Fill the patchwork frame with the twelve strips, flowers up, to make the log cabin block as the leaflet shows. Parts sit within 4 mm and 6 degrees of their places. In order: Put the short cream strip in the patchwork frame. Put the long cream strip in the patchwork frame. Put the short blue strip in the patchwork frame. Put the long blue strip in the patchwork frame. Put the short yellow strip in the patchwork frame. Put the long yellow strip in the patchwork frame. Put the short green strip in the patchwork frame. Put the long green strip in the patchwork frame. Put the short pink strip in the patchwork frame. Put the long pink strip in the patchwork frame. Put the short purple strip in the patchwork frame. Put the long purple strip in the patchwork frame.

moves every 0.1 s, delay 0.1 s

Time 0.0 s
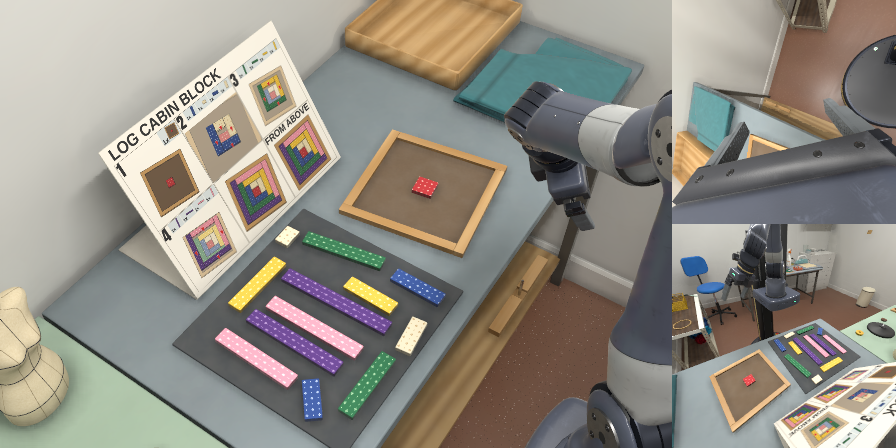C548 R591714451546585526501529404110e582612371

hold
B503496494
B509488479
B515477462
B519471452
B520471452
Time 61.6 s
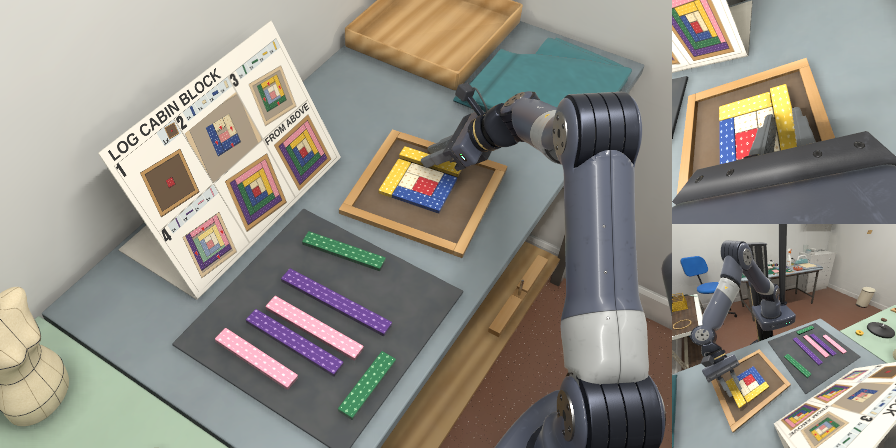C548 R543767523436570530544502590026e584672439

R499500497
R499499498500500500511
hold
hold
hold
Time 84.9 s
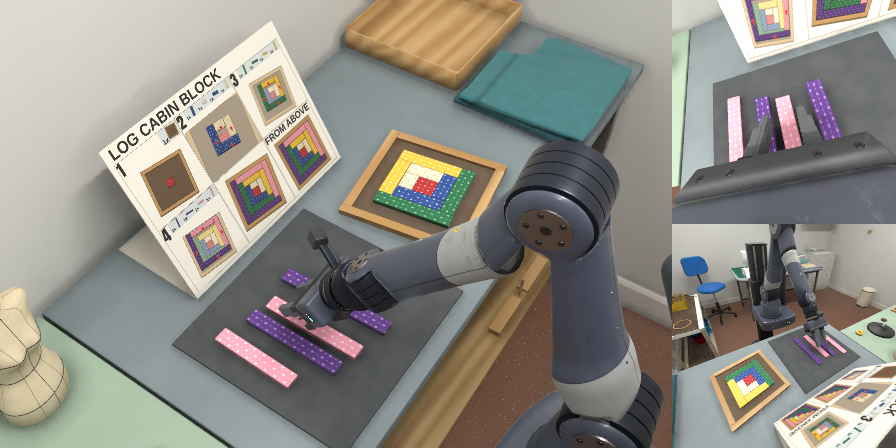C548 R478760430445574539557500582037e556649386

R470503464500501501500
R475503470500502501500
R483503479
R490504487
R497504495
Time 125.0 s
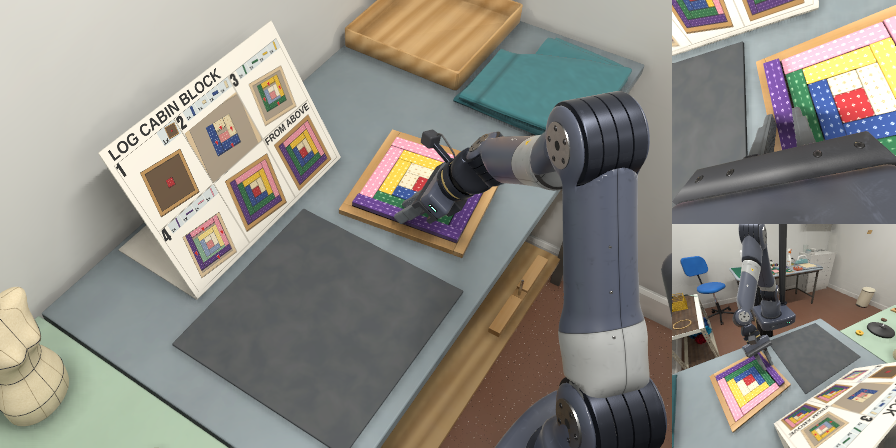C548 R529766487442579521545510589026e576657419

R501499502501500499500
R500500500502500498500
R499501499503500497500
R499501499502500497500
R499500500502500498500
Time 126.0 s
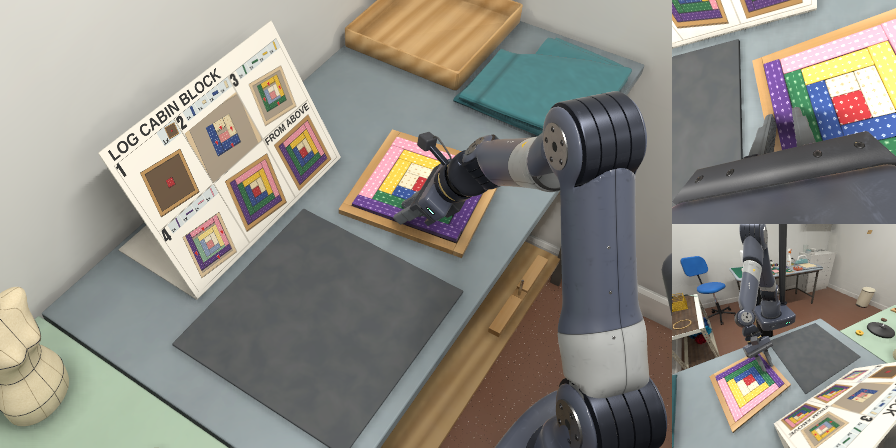C548 R529767487446580526546502589026e575656418

hold
hold
hold
R501500499500500501511
hold
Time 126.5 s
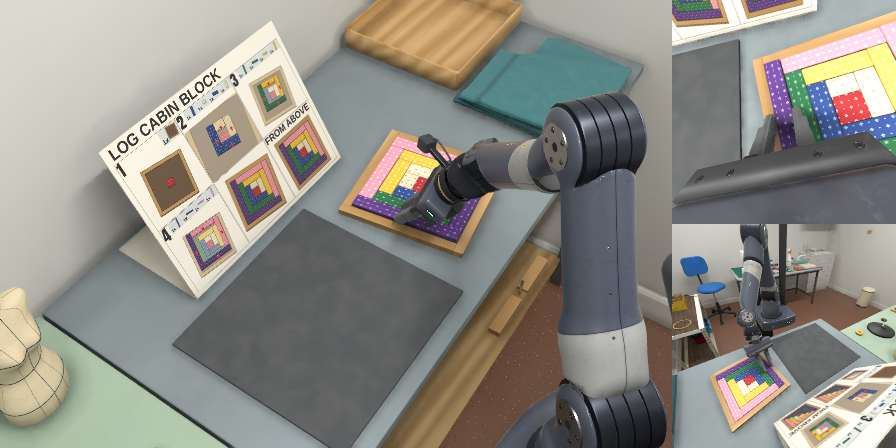C548 R529767487445579527546501589031e575656418

hold
hold
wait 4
R500492498502500500523
R502484495
R507478486
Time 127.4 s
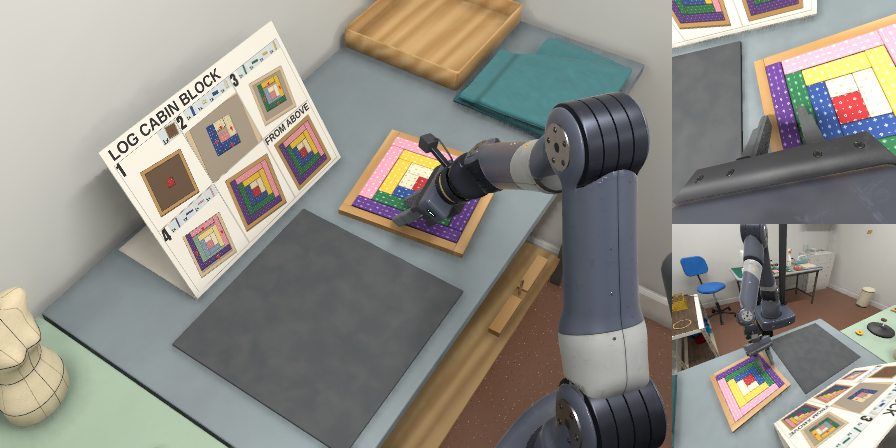C548 R529765487445579528546500589044e575656417

R513477476499499501500
R517474467498499501500
R519471461498500500500
R519470460
R519470461499500499500
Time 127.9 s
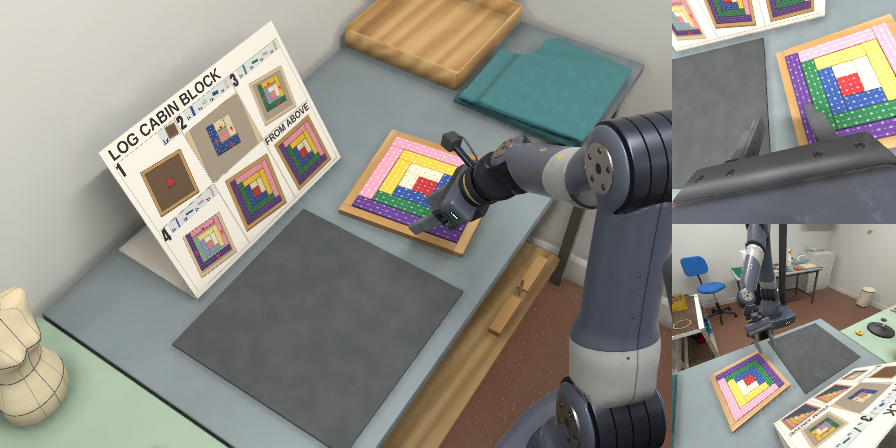C548 R536751471444579527545502589060e581647399

R516476467
R513480472500500500500
R510486480
R507491488500500499500
R503496495
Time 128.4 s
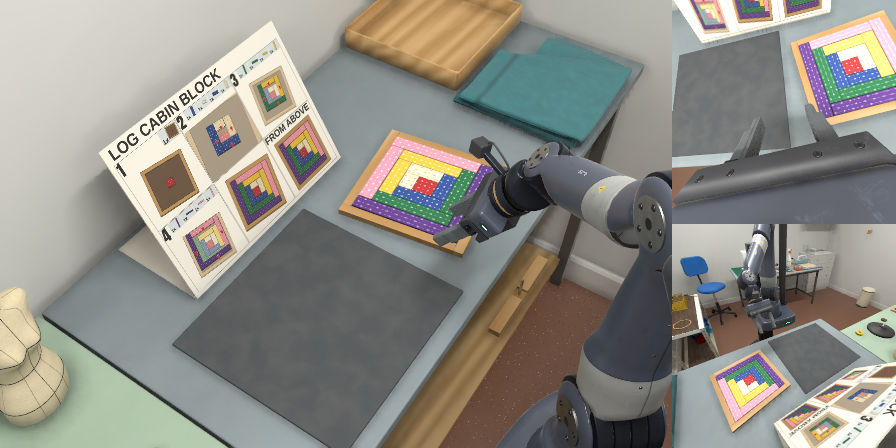C548 R544740456445579527546501589060e587642374

R500499498500500500500
hold
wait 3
R500499501
hold
hold
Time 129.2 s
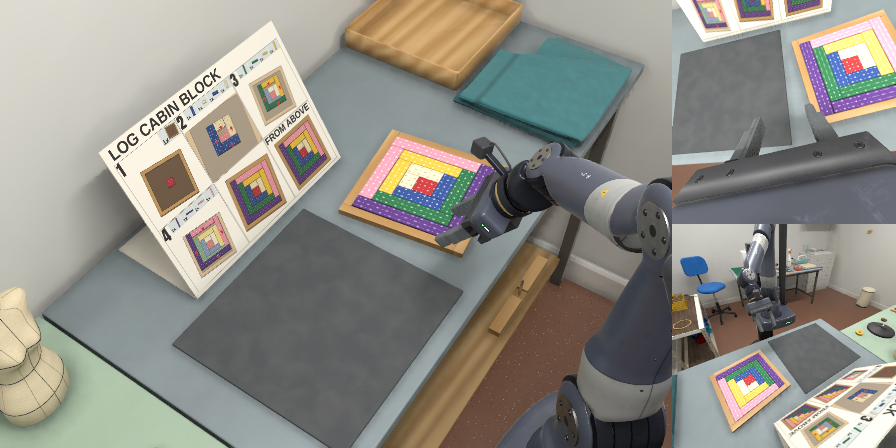C548 R544740456445579527546501589060e588642373

hold
hold
hold
hold
hold
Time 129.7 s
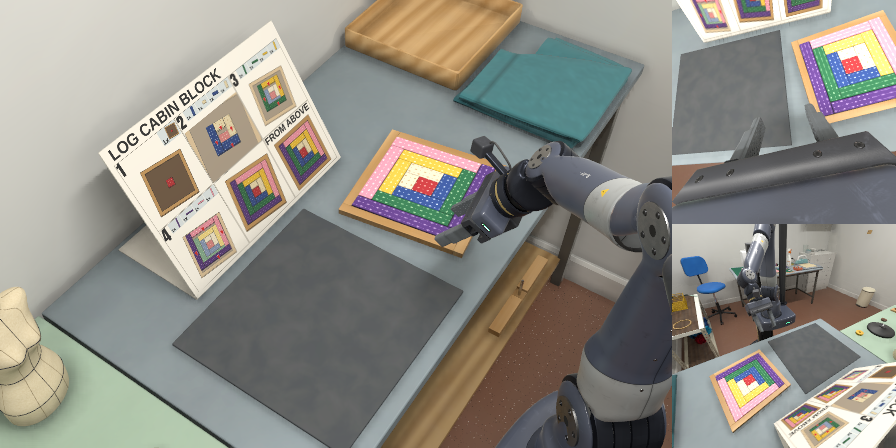C548 R544740456445579527546501589060e588642373

hold
hold
hold
hold
hold
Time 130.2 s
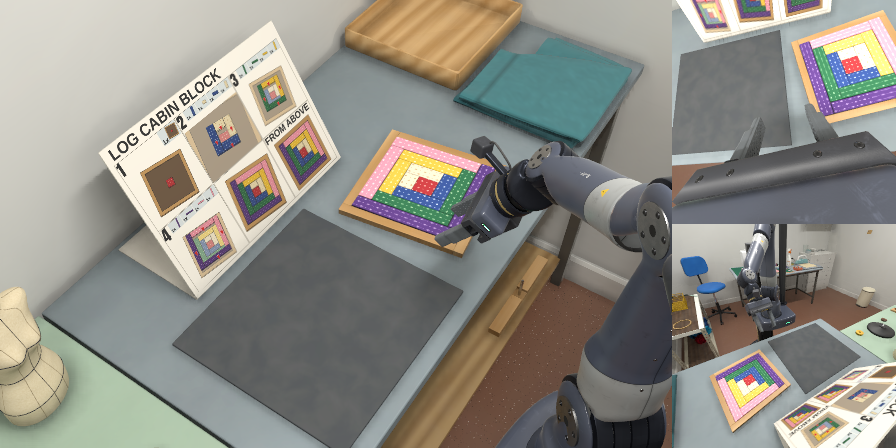C548 R544740456445579527546501589060e588642373

done
